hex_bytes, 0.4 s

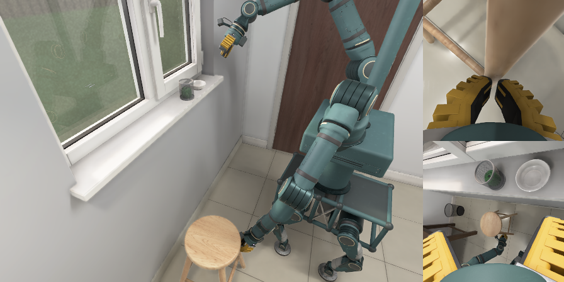R 46 267 1027, -56 76 -32, 8 44 90, 87. L 151 1098 634, -49 87 -3, -16 -6 99, 8. Camera 1336, 0 58 82, 100 0 0

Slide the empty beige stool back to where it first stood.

80080080080080080000087C7EF83381381A80BE8E
